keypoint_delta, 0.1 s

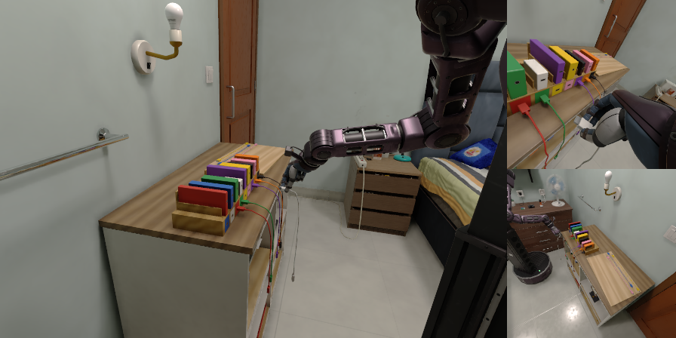R 112 334 754, -30 95 -2, -5 0 100, 11, tips 13 29 104, 21 51 105, 5 52 105, -8 36 47, -18 35 43. Base. Camera 1214, 1 34 94, 100 -3 0

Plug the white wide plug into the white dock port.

R500500500499500511501500489t502520492i497489496m500491496r500500500l500499501 B500500500
